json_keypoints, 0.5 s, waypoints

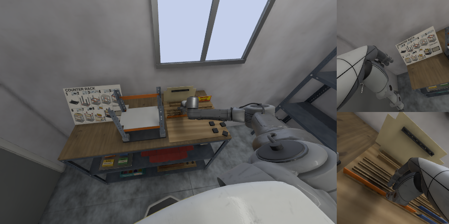R 671 -393 910, 2 -1 -100, 96 -26 2, 12, tips 16 36 134, 25 65 136, 7 65 135, -11 66 131. L 537 442 1434, 0 0 -100, -100 0 0, 104, tips 9 10 133, 25 -112 135, 7 -113 135, -11 -113 131. Base. Head -23 47. Camera 129 -30 1599, 63 -26 -73, -39 -92 0
{"right": {"points": [668.7, -392.5, 1030.4, 655.6, -388.8, 910.1, 686.8, -397.4, 910.8], "thumb": [16.2, 36.2, 134.2], "index": [24.9, 64.9, 135.7], "middle": [6.8, 64.8, 135.2], "ring": [-11.2, 65.8, 131.0]}, "left": {"points": [537.0, 441.6, 1553.6, 474.9, 441.5, 1433.8, 598.6, 441.5, 1433.5], "thumb": [8.8, 9.9, 133.1], "index": [24.9, -112.5, 134.8], "middle": [6.5, -112.6, 135.3], "ring": [-11.3, -113.2, 131.3]}, "base": [0.0, 0.0, 0.000], "head": [-0.398, 0.819]}

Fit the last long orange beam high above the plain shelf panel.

{"right": {"points": [674.2, -392.4, 983.3, 661.9, -389.3, 862.9, 693.3, -397.6, 863.9], "thumb": [15.9, 36.0, 134.3], "middle": [6.8, 64.9, 135.3], "ring": [-11.2, 66.3, 131.1]}, "left": {"points": [536.8, 441.8, 1553.7, 474.6, 441.6, 1433.9, 598.3, 441.6, 1433.6]}, "base": [0.1, 0.1, 0.000], "head": [-0.400, 0.820]}
